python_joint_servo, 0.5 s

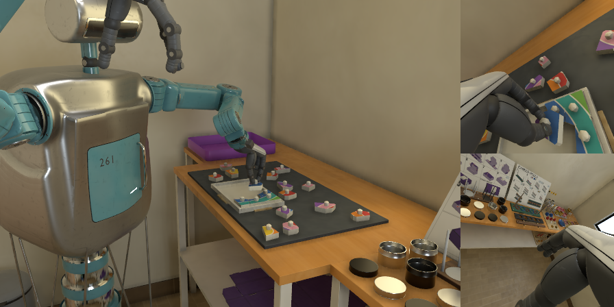R joints 123 53 -55 93 83 -115 36, 468 -322 474, 0 0 -100, 100 0 0, 96, tips 15 -12 123, 21 106 124, 4 106 125. L joints 84 67 -90 137 51 -114 137, 387 349 87, 1 1 -100, -33 -94 -1, 2, tips 15 -35 124, 16 -58 125, 7 -45 63. Torso joints 271. Base. Camera 810 -779 496, -40 88 -26, 91 41 0
right.servo_j([2.148, 0.918, -0.962, 1.625, 1.446, -2.002, 0.637])
right.gripper.move(0.096)
right.move_thumb(0.015, -0.012, 0.123)
right.move_index(0.021, 0.106, 0.124)
right.move_middle(0.004, 0.106, 0.125)
left.servo_j([1.474, 1.162, -1.572, 2.385, 0.893, -1.986, 2.398])
left.gripper.move(0.002)
left.move_thumb(0.015, -0.035, 0.124)
left.move_index(0.016, -0.058, 0.125)
left.move_middle(0.007, -0.045, 0.063)
torso.move(0.271)
base.move(0.000, 0.000, 0.000)

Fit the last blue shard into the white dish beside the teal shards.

right.servo_j([2.149, 0.917, -0.961, 1.623, 1.446, -2.003, 0.636])
left.servo_j([1.485, 1.097, -1.651, 2.352, 0.917, -1.987, 2.520])
left.gripper.move(0.000)
left.move_thumb(0.016, -0.043, 0.122)
left.move_index(0.017, -0.050, 0.123)
